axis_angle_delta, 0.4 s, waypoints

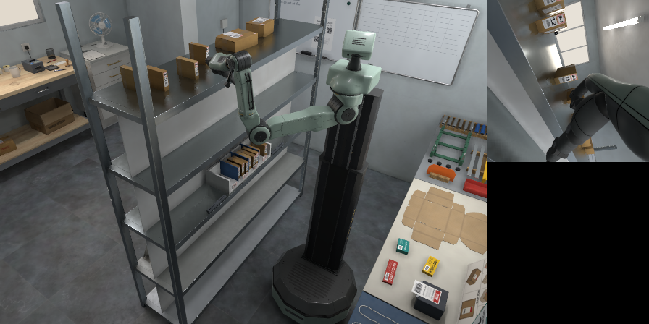R 310 -520 810, -62 -29 -73, 8 -95 31, 99, tips 20 -19 145, 27 50 77, 5 146 146, -13 45 71. Base. Camera 1554 440 1440, -67 -45 -58, -56 83 1

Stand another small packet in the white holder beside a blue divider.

position: 3.0 -13.0 5.8; rotation: 0.59 -0.78 0.19 10.4; gripper: 9.8; thumb: 0.0 0.0 0.1; index: 0.0 -0.1 0.1; middle: 0.0 0.0 0.0; ring: 0.0 0.0 0.1
